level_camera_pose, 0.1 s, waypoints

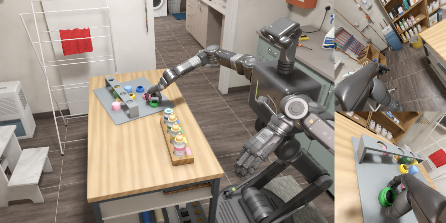R -100 922 1483, 0 100 0, -95 0 31, 52, tips 15 12 125, 24 79 126, 6 80 126, -10 40 66, -21 39 59. L 255 633 636, 0 100 0, 89 0 45, 96, tips 15 12 123, 21 -106 124, 4 -106 125, -13 -107 122, -28 -104 102. Base. Camera 950, -1 55 83, 100 2 0
R475731621500600500405500531052t500500500i500500500m500500500r500500500l500500500 L564658409500600500589500545096t500500500i500500500m500500500r500500500l500500500 B500500500

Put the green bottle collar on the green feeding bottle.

R475725621500600500405500531036t503534492i498483497m499483495r500500496l500500496 B500501500
